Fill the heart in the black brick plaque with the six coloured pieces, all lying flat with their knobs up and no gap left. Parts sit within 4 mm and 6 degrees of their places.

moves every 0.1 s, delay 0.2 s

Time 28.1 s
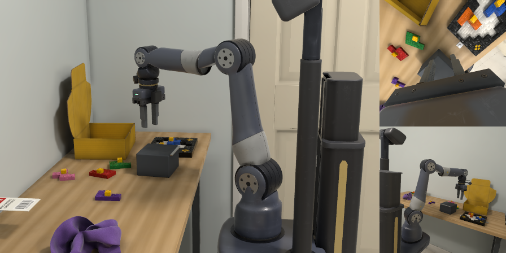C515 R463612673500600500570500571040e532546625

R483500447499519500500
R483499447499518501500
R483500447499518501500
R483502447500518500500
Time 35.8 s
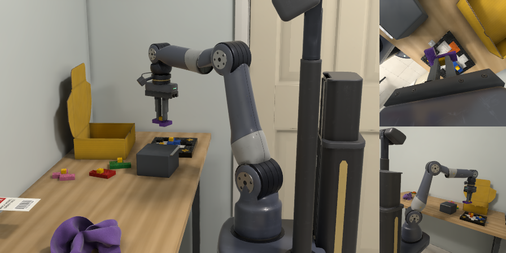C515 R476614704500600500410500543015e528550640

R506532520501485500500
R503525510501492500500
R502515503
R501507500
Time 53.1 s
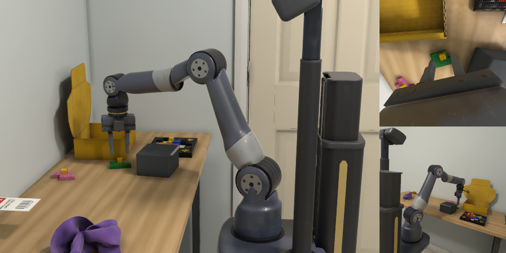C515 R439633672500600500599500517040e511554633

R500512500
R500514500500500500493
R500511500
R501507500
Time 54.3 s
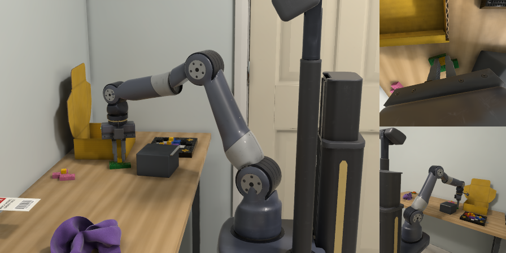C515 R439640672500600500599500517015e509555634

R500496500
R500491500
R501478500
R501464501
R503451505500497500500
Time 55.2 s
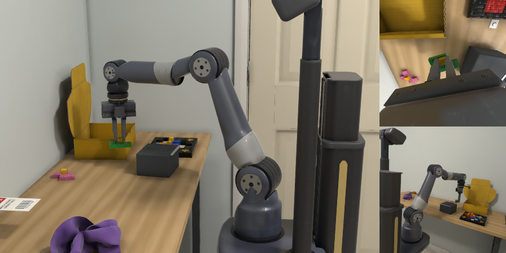C515 R441617675500600500597500524015e514553634

R527490551500468500500
R528499553500466499500
R528503553501466500500
R529512554501466500500
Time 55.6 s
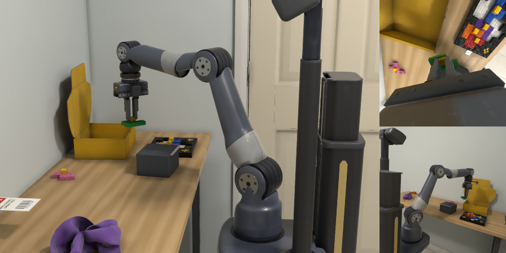C515 R451608695500600499578501563015e516555643

R528520553501467500500
R525531548501469500500
R522538541501473500500
R516538528501481499500
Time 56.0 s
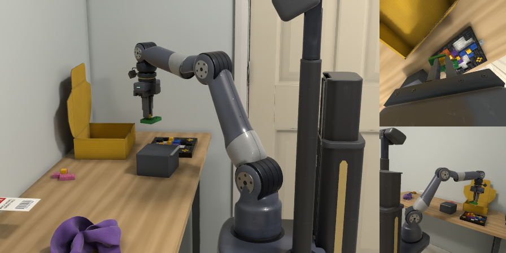C515 R463615719500600499538501592015e517560655

R509531516501489500500
R503519506
R501510501500499500500
R500503499
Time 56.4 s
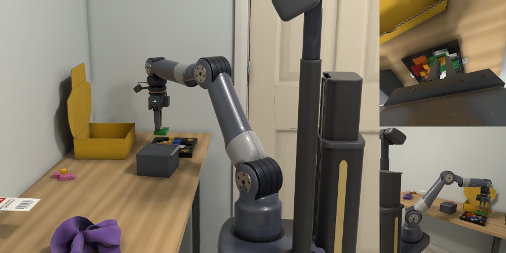C515 R469630729500600500514500599015e517563660

hold
hold
hold
R500500500
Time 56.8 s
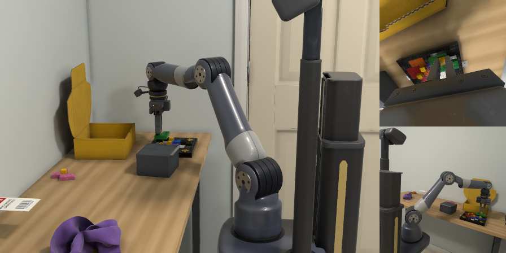C515 R469632729500600500514500599015e516563660

R500501500
R500502500
R500503500
R499503500
R500504500
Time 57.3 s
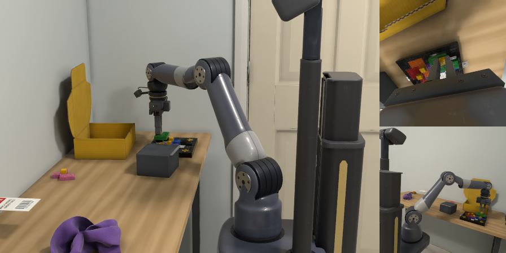C515 R469633730500600500514500599015e516564661

R500504499
R501504499
R501505499
R501505500
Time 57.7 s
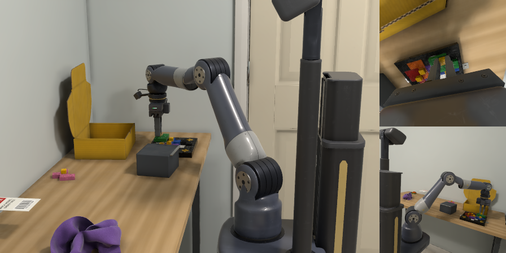C515 R469635730500600500514500599015e516564661

R500504500
R500504500
R500505500
R500505500
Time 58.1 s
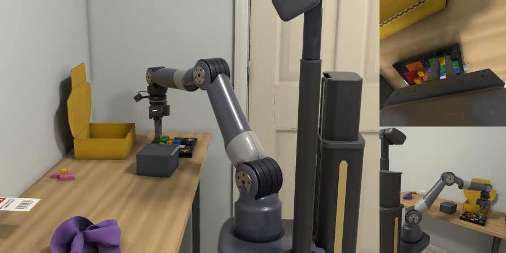C515 R469637730500600500514500599015e516564661

R500503500
hold
hold
R500500500500500500510
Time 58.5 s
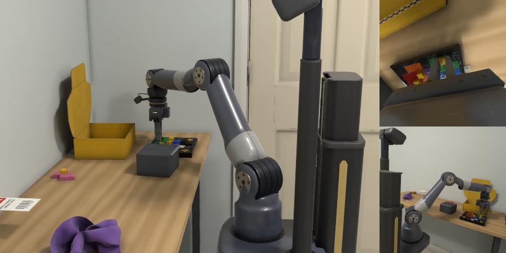C515 R469638730500600500514500599015e516564662

R500500500500500500509
hold
hold
hold
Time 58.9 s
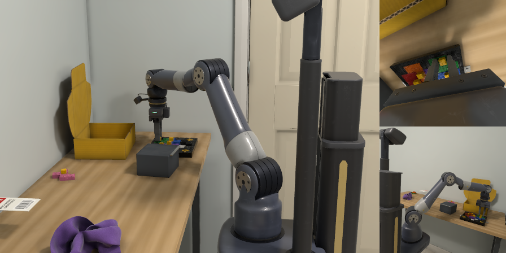C515 R469639730500600500514500599024e515565662

hold
R501496499500500500516
R501491499
R500480499
R498468497
R493458490500499500500
R487453482500498500500
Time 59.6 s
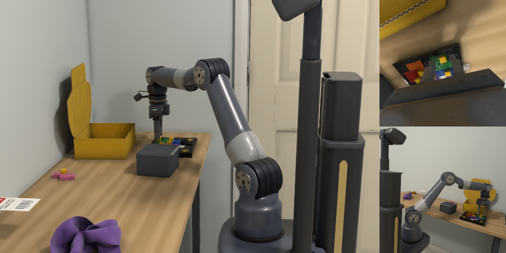C515 R469632730500600499514500599040e516564661

R478459472500498500500
R471470464500497500500
R467483459500496500500
R465492457500496500500
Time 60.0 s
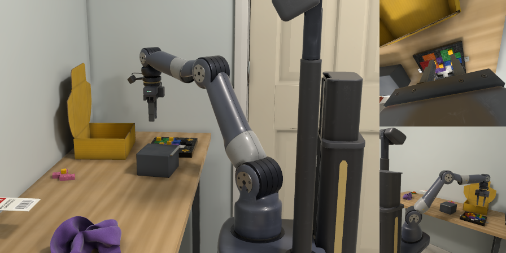C515 R461615721500600500511500599040e514561655

R465498457500496500500
R465499457500496500500
R465499456499496501500
R465500457499496501500
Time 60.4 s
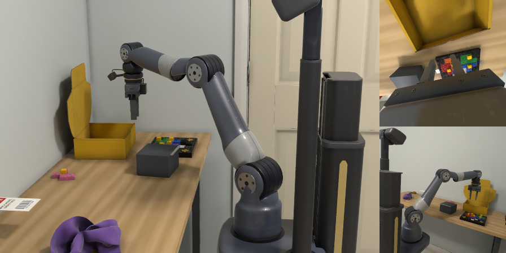C515 R446611702501600500505500600040e508560647

R465500457500496500500
R465500457500495500500
R465502457500495501500
R465505457500496501500
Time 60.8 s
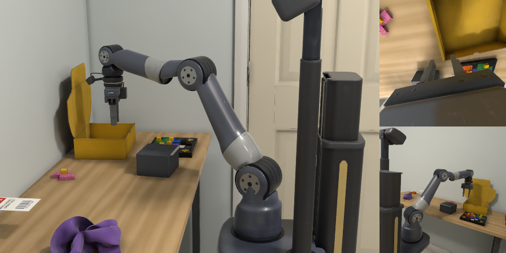C515 R430611684501600500499500600040e501562640

R466513458499496500500
R466522458499496500500
R465531457500496501500
R466535458500496501500
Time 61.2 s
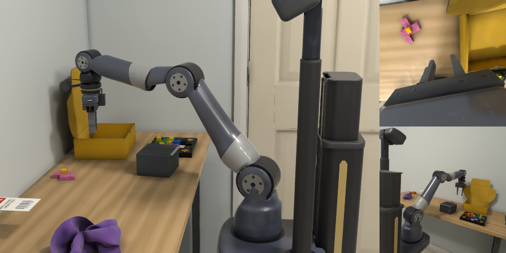C515 R414616665501600500492500600040e491567634

R472532464500497500500
R477526472500498500500
R486516483499498501500
R494508491
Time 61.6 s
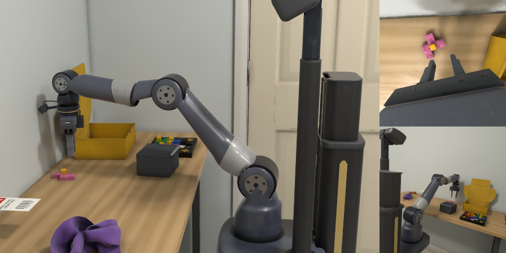C515 R400630648501600501487500599040e481575629

R499502497
hold
hold
hold
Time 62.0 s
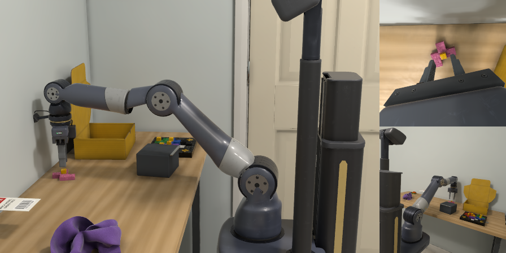C515 R397634645500600500486500599040e480576628

hold
hold
R501499501
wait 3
R501503501
R500507502500499500490
R500511502
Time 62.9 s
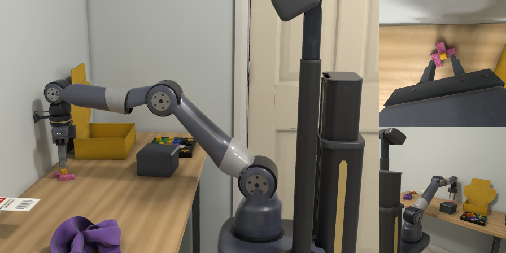C515 R397634645500600500486500599040e480576628

R500514501500500500492
R501511501
R501506500
R501502500
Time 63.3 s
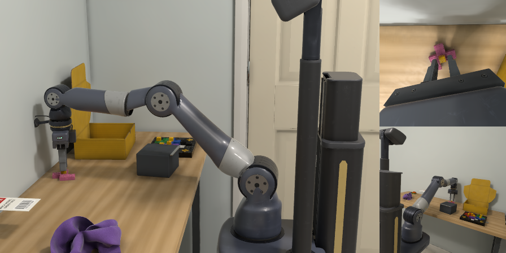C515 R397639646500600500485500599026e480577628

hold
hold
R501499500500500500474
hold
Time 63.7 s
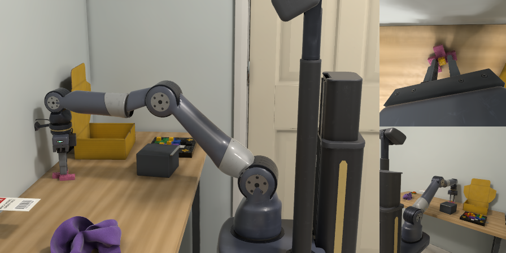C515 R397640646500600500485500599026e480577628

hold
hold
hold
hold
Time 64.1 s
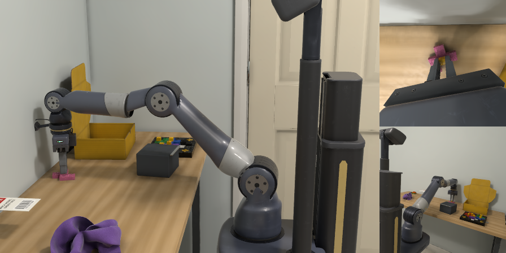C515 R397640646500600500485500599015e480577628

R500495500
R501489500
R502476501
R504462503500503500500
R511450508500511500500
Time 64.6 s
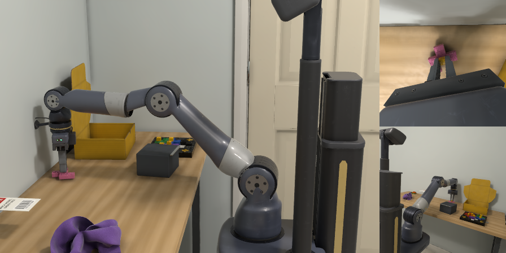C515 R397637646500600500485500599015e480577628

R519447514500519500500
R528452520500528500500
R534463524500534500500
R538478527500537500500
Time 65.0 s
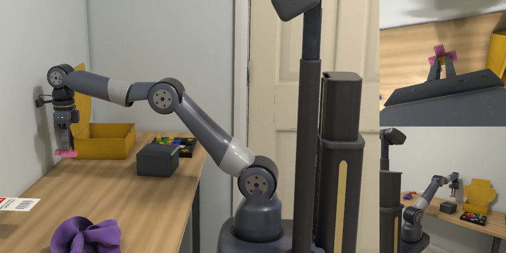C515 R403616650500600500506500600015e485572630

R538491528500539500500
R537497528500539499500
R537498528500539499500
R537499528500539500500
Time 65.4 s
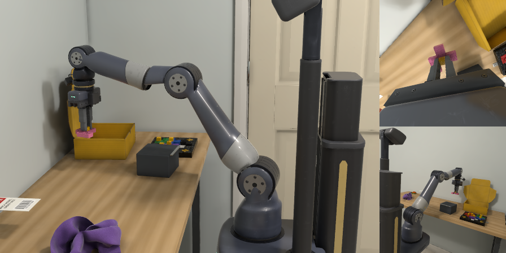C515 R419609661500600500559500581015e499561633

R538499528500539500500
R538499527500539500500
R537499527500538500500
R537499527500538500500
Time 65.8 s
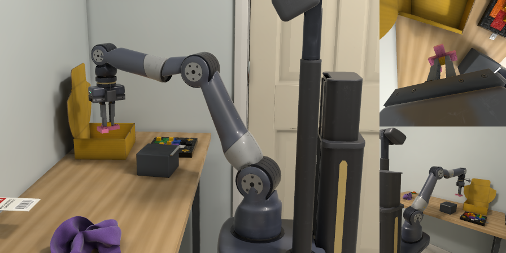C515 R435608674500600500594500534015e511554635

R538499528500539500500
R538499528500539499500
R537500528500538499500
R536500527501538500500
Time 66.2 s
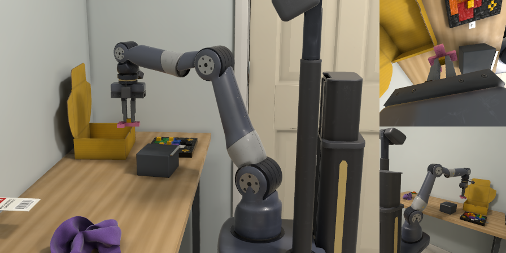C515 R451608685499600499597500476015e520551636

R537500527501539500500
R537499527500539500500
R537502528500539500500
R537510527500538499500
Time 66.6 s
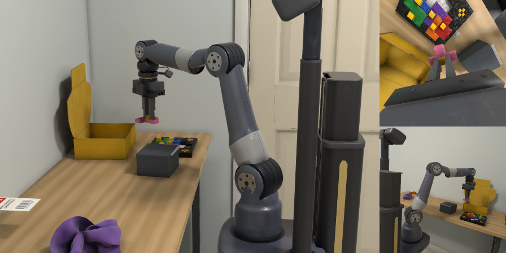C515 R467609697500600500567500426015e527549637

R537519527500537499500
R534530525500535500500
R529537522500531500500
R521537516501522500500
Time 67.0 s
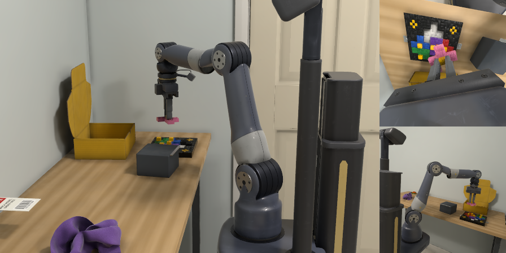C515 R483615709500600500516500401015e531549641

R512532509501512500500
R505521503500505500500
R501510500500502500500
R500503499
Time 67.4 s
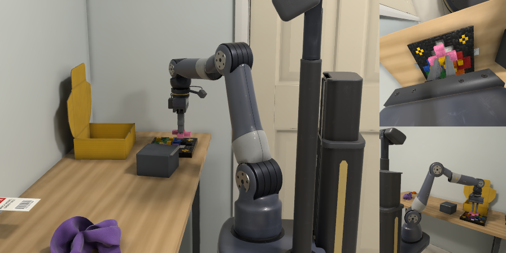C515 R491630715500600500487500401015e531551644

hold
hold
R500499500
hold
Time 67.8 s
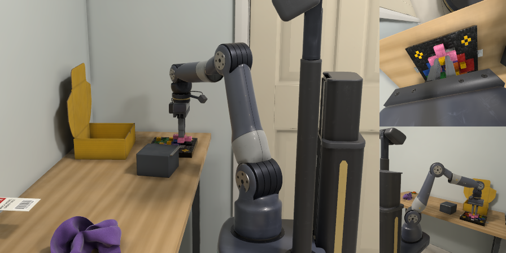C515 R491631715500600500487500401015e531550644

hold
hold
R499500499
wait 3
R500501499
R501503499
R501504499
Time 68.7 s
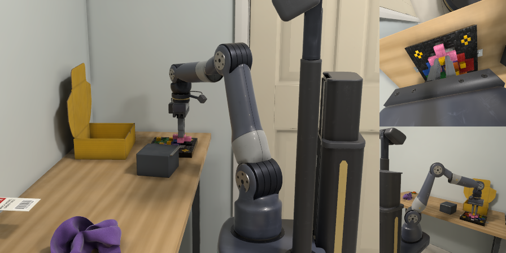C515 R491631715500600500487500401015e531551644

R500504499
R500504499500500499500
R500504500
R500505500
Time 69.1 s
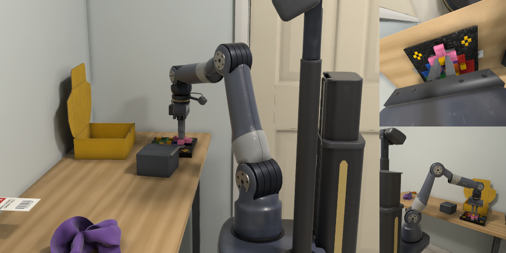C515 R491633715500600500487500401015e531551645

R500505500
R500504499
R500504499
R501505500
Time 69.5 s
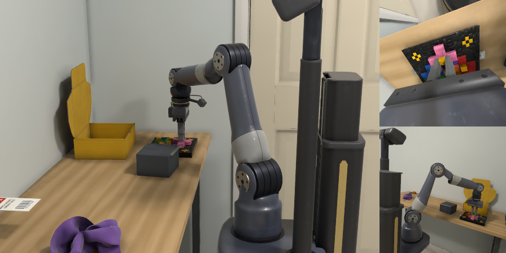C515 R491636715501600500487500401015e530551645

R501505500
R500504500
R500504500
R500503500
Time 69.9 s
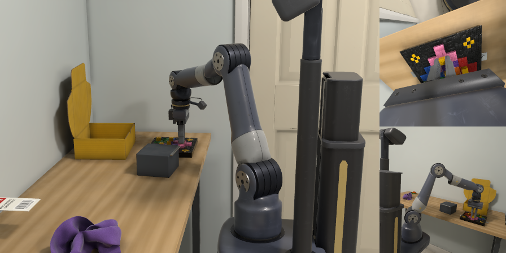C515 R491638715501600500487500401015e530551646

hold
hold
R500500499500500500510
R500500499500500500509
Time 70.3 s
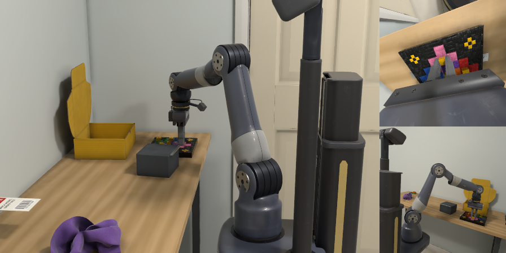C515 R491639715501600500487500401015e530551646

hold
hold
hold
hold
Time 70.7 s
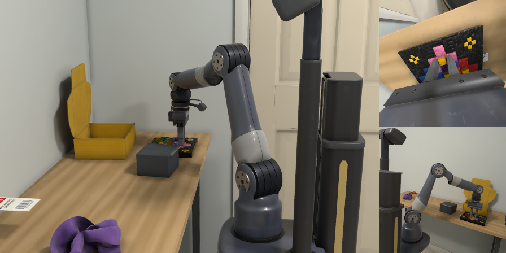C515 R491639715501600500487500401024e530551646

R501497500500500500516
R501491500
R500478499
R500464498500500500531
R503453494
R507447489
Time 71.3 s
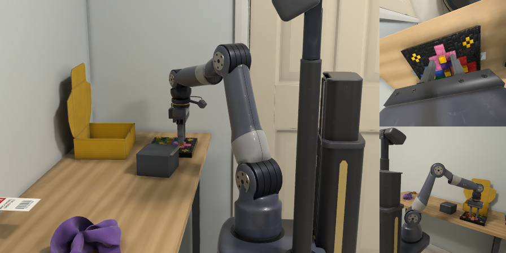C515 R491632714501600500487500401044e531550644

R510453483
R511464481
R509480485
R505495492
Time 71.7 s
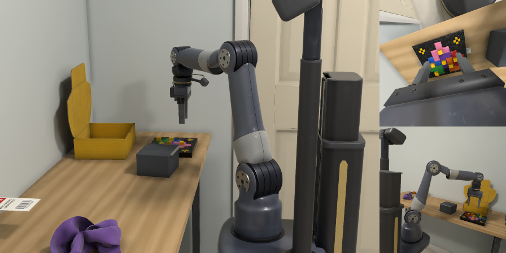C515 R494612709500600500487500401066e536547635

R502501497
hold
hold
hold
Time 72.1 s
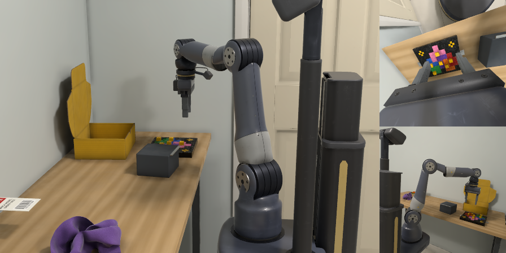C515 R496609706501600500487500401066e538546633

hold
hold
hold
hold
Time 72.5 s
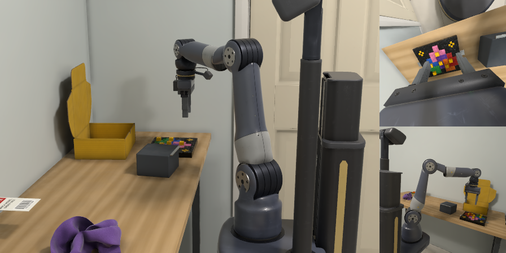C515 R496609706501600500487500401066e537546633

hold
hold
hold
hold
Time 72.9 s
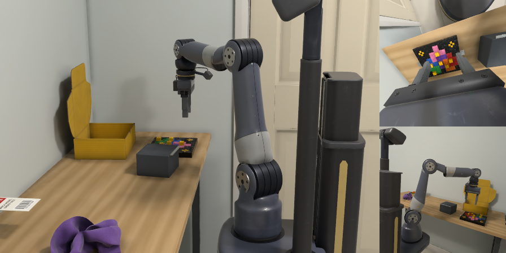C515 R496609706501600500487500401066e537546633

done
